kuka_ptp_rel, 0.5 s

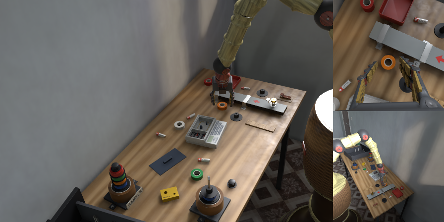R joints 27 43 17 98 -55 20 -68, 536 -343 44, 2 -32 -95, -100 -5 0, 71. Torso joints 292. Base. Camera 489 1043 1082, 19 -77 -61, -98 -15 -11

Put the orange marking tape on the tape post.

PTP_REL {A1 0.13, A2 0.97, A3 1.04, A4 -1.27, A5 -1.85, A6 -0.45, A7 1.83}
